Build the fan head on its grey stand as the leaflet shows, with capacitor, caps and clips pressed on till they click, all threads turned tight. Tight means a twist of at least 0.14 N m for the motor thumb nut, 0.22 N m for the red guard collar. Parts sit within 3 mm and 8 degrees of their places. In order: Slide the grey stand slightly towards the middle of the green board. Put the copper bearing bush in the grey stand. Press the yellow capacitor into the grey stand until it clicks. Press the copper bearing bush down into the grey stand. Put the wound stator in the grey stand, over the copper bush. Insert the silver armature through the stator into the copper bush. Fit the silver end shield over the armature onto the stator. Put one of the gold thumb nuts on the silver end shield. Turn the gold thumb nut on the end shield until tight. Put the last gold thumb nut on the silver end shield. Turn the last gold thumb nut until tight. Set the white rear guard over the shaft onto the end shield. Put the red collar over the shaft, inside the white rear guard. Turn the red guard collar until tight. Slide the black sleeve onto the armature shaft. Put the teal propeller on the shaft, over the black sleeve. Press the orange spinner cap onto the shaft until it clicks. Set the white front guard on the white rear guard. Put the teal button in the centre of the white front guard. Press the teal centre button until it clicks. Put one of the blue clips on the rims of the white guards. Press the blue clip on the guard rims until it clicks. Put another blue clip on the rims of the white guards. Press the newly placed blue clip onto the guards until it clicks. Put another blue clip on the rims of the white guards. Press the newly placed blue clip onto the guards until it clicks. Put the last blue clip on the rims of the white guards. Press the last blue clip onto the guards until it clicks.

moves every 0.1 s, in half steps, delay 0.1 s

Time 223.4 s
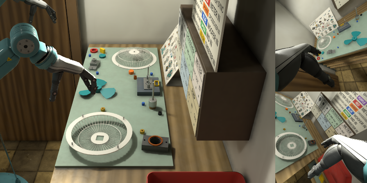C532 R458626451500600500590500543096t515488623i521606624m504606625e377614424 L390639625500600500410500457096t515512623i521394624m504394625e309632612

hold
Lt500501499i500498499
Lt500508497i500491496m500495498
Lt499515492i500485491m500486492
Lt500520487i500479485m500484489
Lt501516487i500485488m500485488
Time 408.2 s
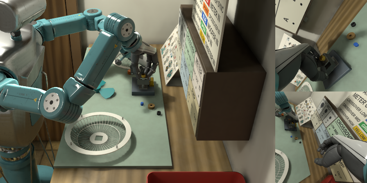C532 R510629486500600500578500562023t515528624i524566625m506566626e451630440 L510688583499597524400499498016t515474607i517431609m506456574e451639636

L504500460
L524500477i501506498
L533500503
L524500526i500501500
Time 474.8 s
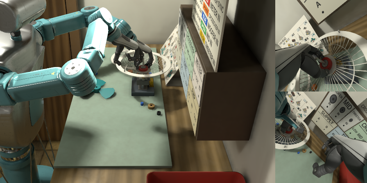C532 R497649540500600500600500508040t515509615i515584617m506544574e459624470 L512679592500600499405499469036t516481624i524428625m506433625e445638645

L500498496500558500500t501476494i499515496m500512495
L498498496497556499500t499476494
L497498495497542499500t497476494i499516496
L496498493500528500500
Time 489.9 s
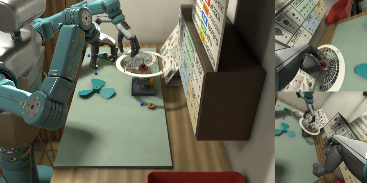C532 R477627498500600501570500571040t515509615i515584617m506544574e443627430 L492659588501600501424500565050t515486625i524421626m507421626e432635658

L450500494498538501500
L450500494501538502500
L450500494501538502500
L450502494501538502500
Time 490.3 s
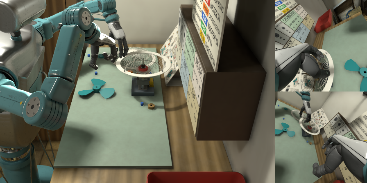C532 R477627498500600500570500571040t515509615i515584617m506544574e443627430 L481659587500600500445500584050t515486625i524421626m507421626e429637661

L450502494500538500500
L450500494500538500500
L450500494499538503500
L450500494499538503500e493498504
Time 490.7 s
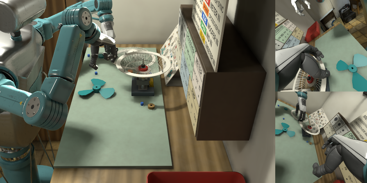C532 R477627498500600500570500571040t515509615i515584617m506544574e443627430 L470659585500600500471500596050t515486625i524421626m507421626e426639662

L451506496500538500500
L450518494500538500500
L454542494501534502500
L464568496501526502500
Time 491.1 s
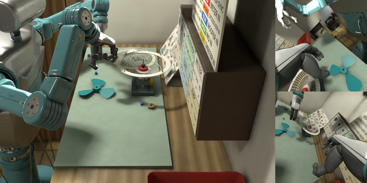C532 R477627498500600500570500571040t515509615i515584617m506544574e443627430 L459663584500600500498500600050t515486625i524421626m507421626e424640663

L477582498500518500500
L488584499
L496580500
L500578500500502500500
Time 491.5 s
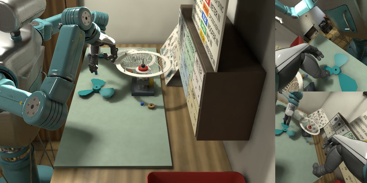C532 R477627498500600500570500571040t515509615i515584617m506544574e443627430 L456681584500600500506500600050t515486625i524421626m507421626e421647665

L500566500
L500544500e495508503
L500524500
hold
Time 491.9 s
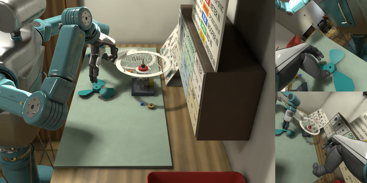C532 R477627498500600500570500571040t515509615i515584617m506544574e443627430 L456691584500600500507500600050t515486625i524421626m507421626e420650666

L500502500
hold
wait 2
L500506500
L500514500
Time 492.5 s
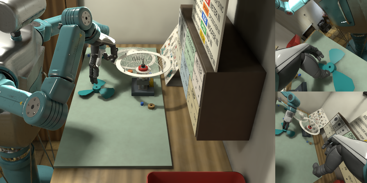C532 R477627498500600500570500571040t515509615i515584617m506544574e443627430 L456692584501600500507500600050t515486625i524421626m507421626e420650666

L500526500499500503500
L500536500
L501540502
L501538502
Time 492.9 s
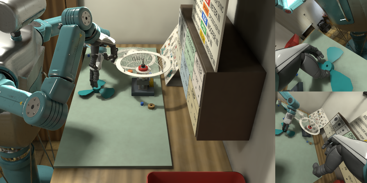C532 R477627498500600500570500571040t515509615i515584617m506544574e443627430 L456699584499600500507500600050t515486625i524421626m507421626e419652665

L500530500
L499520498
hold
hold
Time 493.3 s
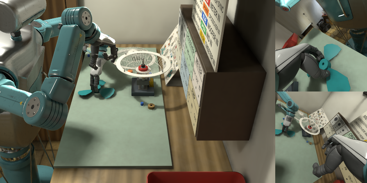C532 R477627498500600500570500571040t515509615i515584617m506544574e443627430 L456703584499600500507500600050t515486625i524421626m507421626e419654665

Lt500495500i500504500m500504500
Lt500493500i500506500m500506500
Li500506500m500506500
Lt500495500i500507500m500506500
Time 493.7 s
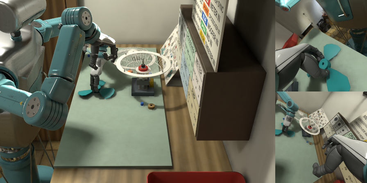C532 R477627498500600500570500571040t515509615i515584617m506544574e443627430 L456703584499600500507500600039t515481625i524426626m506426626e419654665

Lt500495500i500507500m500506500
Lt500500499i500507500m500506500
Lt500496499i499503499m500502499
L501502502t501489498i499504498m500502498
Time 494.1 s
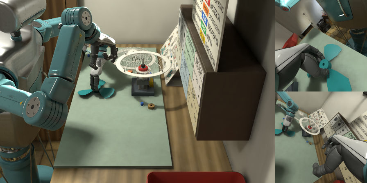C532 R477627498500600500570500571040t515509615i515584617m506544574e443627430 L456703584499600500507500600035t515481624i524432626m507431626e419654665

Lt501483497i499505498m500503498
Lm500505498
Li499508498
Lm499506498
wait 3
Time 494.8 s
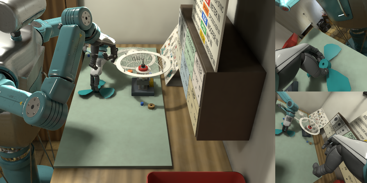C532 R477627498500600500570500571040t515509615i515584617m506544574e443627430 L456703584499600500507500600033t515478624i524430625m506430625e419654665

hold
L495490498
L487478497
L471464497
L457450495
L467424497
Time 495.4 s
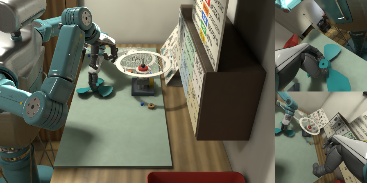C532 R477627498500600500570500571040t515509615i515584617m506544574e443627430 L452698584499600500507500600033t515478624i524430625m506430625e417651667

L487402500
L502392499e516462496
L512392501e526464489
L533400503e537466481
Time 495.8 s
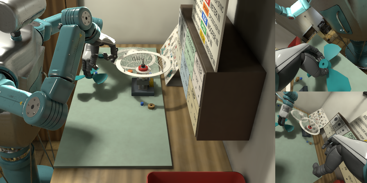C532 R477627498500600500570500571040t515509615i515584617m506544574e443627430 L449677583500600500507500600033t515478624i524430625m506430625e419644666

L555414506
L581438508
L598462511500498500500
L605480512
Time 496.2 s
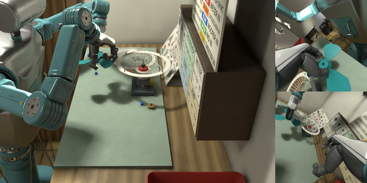C532 R477627498500600500570500571040t515509615i515584617m506544574e443627430 L463661585499600500507500600033t515478624i524430625m506430625e430640660

L609488512
L611490511e555488450
L610492514501498497500e553482446
L610492514t503486497e552480440
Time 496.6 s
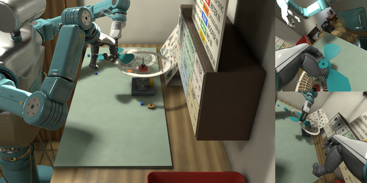C532 R477627498500600500570500571040t515509615i515584617m506544574e443627430 L486657587499600499506501600033t514478624i524430625m506430625e441638649

L609492512
L599494510
L583498509
L554508509
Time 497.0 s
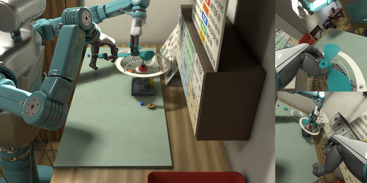C532 R477627498500600500570500571040t515509615i515584617m506544574e443627430 L507656589499600499506501600033t516478624i524430625m506431625e452633633

L527516504
L510514502
hold
L501502502501498497500
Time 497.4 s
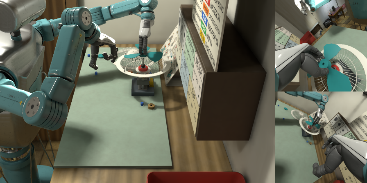C532 R477627498500600500570500571040t515509615i515584617m506544574e443627430 L512658590500600499506501600033t516478624i524430625m506431625e454633630

Lt501486497
hold
hold
L500500500500502500500
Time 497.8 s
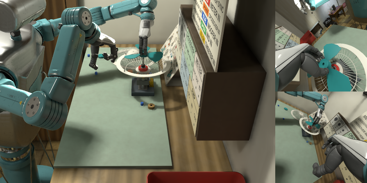C532 R477627498500600500570500571040t515509615i515584617m506544574e443627430 L512658590501600500505500600033t516478624i524430625m506431625e453633631

L500506500501504502500
L502512499501506502500
L503514501500506500500
L501512502
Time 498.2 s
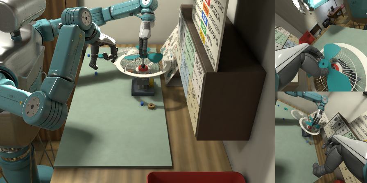C532 R477627498500600500570500571040t515509615i515584617m506544574e443627430 L513660590500600500509500600033t516478624i524430625m506430625e454634630

L500512500
L500512500
L500512500t500486497m500505499
hold
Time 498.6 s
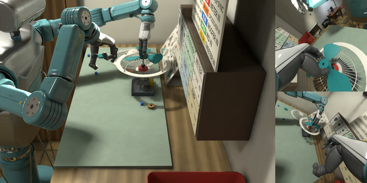C532 R477627498500600500570500571040t515509615i515584617m506544574e443627430 L513661590501600500509500600033t515479624i524431625m506431625e454635630

hold
L500498500503498501500
L500484500
L500484500
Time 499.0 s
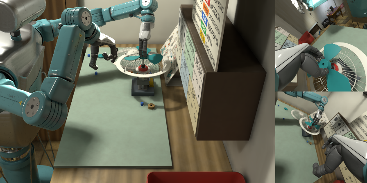C532 R477627498500600500570500571040t515509615i515584617m506544574e443627430 L513660590500600501508499600033t514479624i524431625m506431625e454634630

L500490500
hold
hold
hold
hold
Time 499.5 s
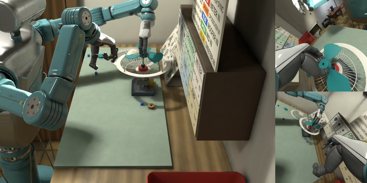C532 R477627498500600500570500571040t515509615i515584617m506544574e443627430 L513658590500600501508499600033t514479624i524431625m506431625e454633630

L499500498501498502500
L499504498501496502500
L499506498500496500500
L499510498
L500512500
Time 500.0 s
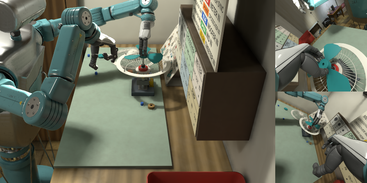C532 R477627498500600500570500571040t515509615i515584617m506544574e443627430 L512659590500600501506499600033t514479624i524431625m506431625e454634631

L500514500
L500512500
hold
hold
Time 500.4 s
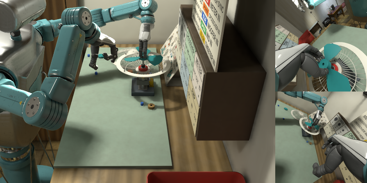C532 R477627498500600500570500571040t515509615i515584617m506544574e443627430 L512662590500600501506499600033t514479624i524431625m506431625e454636631

hold
L500502500
L500508500
L501520502
L501530502
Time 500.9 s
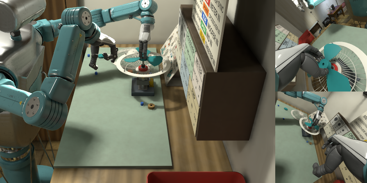C532 R477627498500600500570500571040t515509615i515584617m506544574e443627430 L512663590500600501506499600033t514479624i524431625m506431625e453637632

L500532500
L500526500499498498500
L500514500
L498506501500500500500
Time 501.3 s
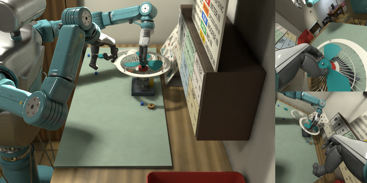C532 R477627498500600500570500571040t515509615i515584617m506544574e443627430 L513669590500600501505499600033t514479624i524431625m506431625e453640633

L500500500
hold
hold
hold
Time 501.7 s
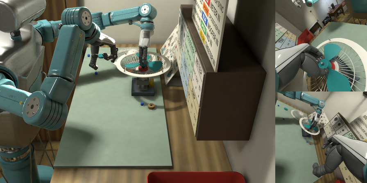C532 R477627498500600500570500571040t515509615i515584617m506544574e443627430 L513670590500600501505499600033t514479624i524431625m506431625e453640633

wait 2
Lt501492499i500504499m500504499
Lt500499500i500501500m500501500
Lt500501500i500499500m500499500
Lt500501500i500498500m500498500
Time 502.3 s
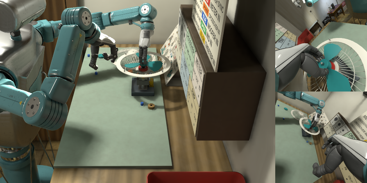C532 R477627498500600500570500571040t515509615i515584617m506544574e443627430 L513670590500600501505499600035t514480624i524430625m506430625e453640633

Lt500501500i500498500m500498500
Lt500502500i500497500m500497500
Lt500505500i500494500m500494500
Lt501503500
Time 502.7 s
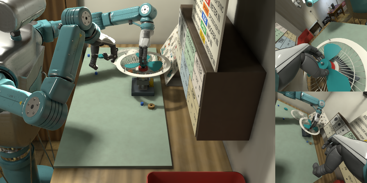C532 R477627498500600500570500571040t515509615i515584617m506544574e443627430 L513670590500600501505499600042t514483624i524426625m506426626e453640633

hold
hold
L500496500
L500486500
L498470501500498500500
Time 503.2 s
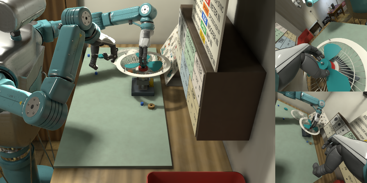C532 R477627498500600500570500571040t515509615i515584617m506544574e443627430 L513669590500600501505499600046t515484624i524423625m506423626e453640633

L496452506500494500500
L493452517500486500500t500496500i500504500m500504500
L487474531500474500500t501490499i499504500m500504499
L482498540500466500500t500498500i500501500m500501500
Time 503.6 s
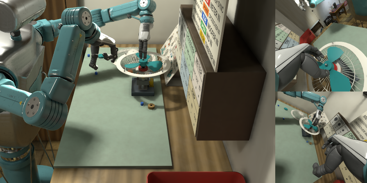C532 R477627498500600501570500571040t515509615i515584617m506544574e443627430 L511660593500600501498499600042t515482624i524425625m506425625e450637637

L480508544498462501500t500495499i500503499m500503499
L480508544498462501500t500502500i500501500m500501500
L480506544500462500500
L480506544500462500500e450502552
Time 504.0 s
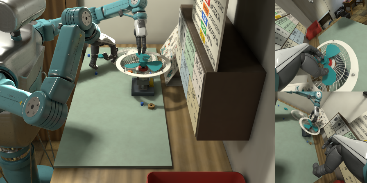C532 R477627498500600501570500571040t515509615i515584617m506544574e443627430 L507661602500600500470500595036t515478624i524427625m506427625e441640650

L481506546500462500500e448500549
L481506546500462500500e450502543
L480508544500462500500e450504539
L482506543498462501500e450504534
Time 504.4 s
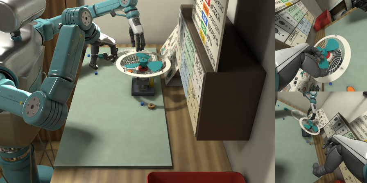C532 R477627498500600501570500571040t515509615i515584617m506544574e443627430 L503663612500600501444499583038t515480624i524427625m506427625e430640660

L482506543500462500500e451500532
L481506546500462500500
L481506546500464500500
L480506544500464500500
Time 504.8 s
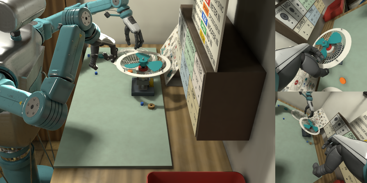C532 R477627498500600500570500571040t515509615i515584617m506544574e443627430 L499664621500600500423500564038t515480624i524427625m506427625e420640666

L480508544500462500500
L480508544500462500500
L480506544500462500500
L480506544500462500500
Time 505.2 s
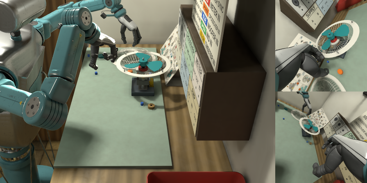C532 R477627498500600500570500571040t515509615i515584617m506544574e443627430 L495666631500600500409500540038t515480624i524427625m506427625e410640670

L482506543500462500500
L482506543500462500500
L481508546500462500500
L481508546500462500500
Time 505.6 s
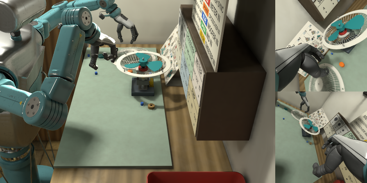C532 R477627498500600500570500571040t515509615i515584617m506544574e443627430 L491667640500600500401500513038t515480624i524427625m506427625e402640672

L480506544500462500500
L481520539500466500500
L488554529500474500500
L498578505501484502500
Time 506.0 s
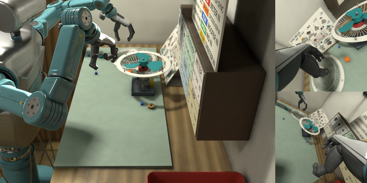C532 R477627498500600500570500571040t515509615i515584617m506544574e443627430 L487671649501600500401501487038t515480624i524427625m506427625e396640673

L512574476
L524560450
L528548436
L529538434
